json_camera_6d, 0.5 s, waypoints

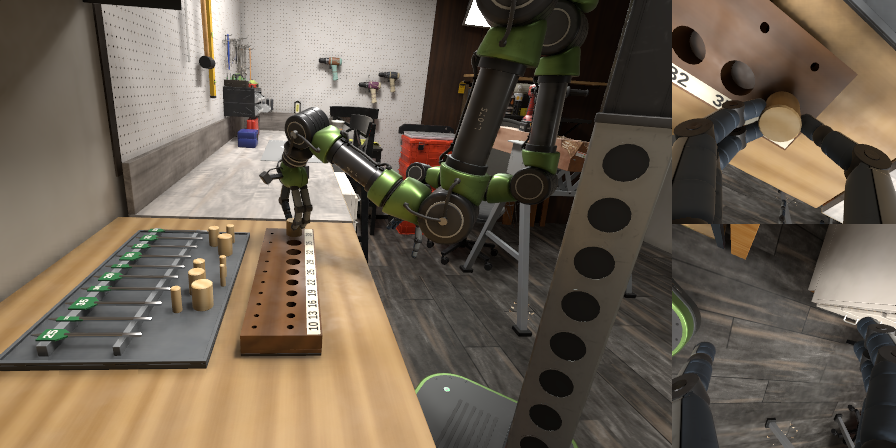R 234 54 1332, -33 77 55, -42 -64 64, 126, tips 0 -75 146, 12 74 147, -12 74 147. L -104 -8 933, -1 96 28, -57 -24 79, 27, tips 0 21 143, 12 -24 146, -12 -23 146. Base. Camera 1177, 6 -94 -34
{"right": {"position": [0.234, 0.054, 1.332], "rotation": [-0.843, 0.021, -0.537, -0.424, -0.639, 0.642], "gripper": 0.126, "thumb": [0.000, -0.075, 0.146], "index": [0.012, 0.074, 0.147], "middle": [-0.012, 0.074, 0.147]}, "left": {"position": [-0.104, -0.008, 0.933], "rotation": [-0.823, 0.149, -0.547, -0.567, -0.235, 0.789], "gripper": 0.027, "thumb": [0.000, 0.021, 0.143], "index": [0.012, -0.024, 0.146], "middle": [-0.012, -0.023, 0.146]}, "base": [0.000, 0.000, 0.000]}

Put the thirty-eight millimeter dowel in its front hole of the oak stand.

{"right": {"position": [0.234, 0.053, 1.332], "rotation": [-0.844, 0.022, -0.537, -0.424, -0.639, 0.641], "gripper": 0.126, "thumb": [0.000, -0.075, 0.146], "index": [0.012, 0.074, 0.147], "middle": [-0.012, 0.074, 0.147]}, "left": {"position": [-0.104, 0.017, 0.943], "rotation": [-0.824, 0.149, -0.547, -0.567, -0.236, 0.789], "gripper": 0.012, "thumb": [0.000, -0.020, 0.118], "index": [0.012, 0.014, 0.127], "middle": [-0.012, 0.014, 0.127]}, "base": [0.000, 0.000, 0.000]}
